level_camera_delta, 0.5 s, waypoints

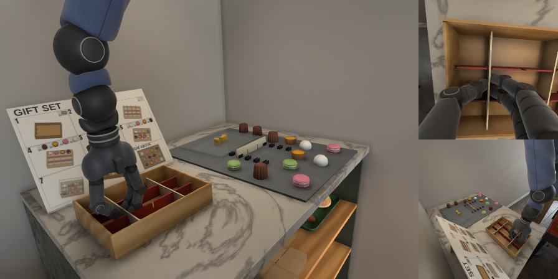R -224 331 524, 0 99 11, 71 -7 70, 0, tips 0 -10 176, 15 9 178, -15 10 178. Base. Camera 1225, -2 30 95, 100 6 0

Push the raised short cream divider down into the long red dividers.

R501503499501500501500t500518491i500487494m500484492 B500500500
